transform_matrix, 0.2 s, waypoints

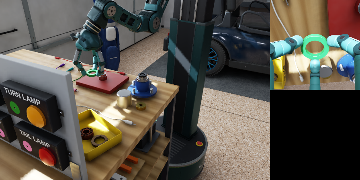R 593 -2 959, 1 0 -100, -92 39 -1, 46, tips 0 -31 153, 27 16 152, -27 16 152. Base. Camera 1040 665 1308, -63 -61 -49, -70 72 0
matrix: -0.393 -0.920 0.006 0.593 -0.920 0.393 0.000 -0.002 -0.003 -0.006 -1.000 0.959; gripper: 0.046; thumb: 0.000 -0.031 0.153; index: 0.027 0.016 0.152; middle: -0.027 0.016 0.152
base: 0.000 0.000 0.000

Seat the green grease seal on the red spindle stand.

matrix: -0.483 -0.875 -0.004 0.573 -0.875 0.483 -0.003 -0.018 0.005 0.002 -1.000 0.982; gripper: 0.031; thumb: 0.000 -0.029 0.152; index: 0.023 0.013 0.151; middle: -0.023 0.013 0.151
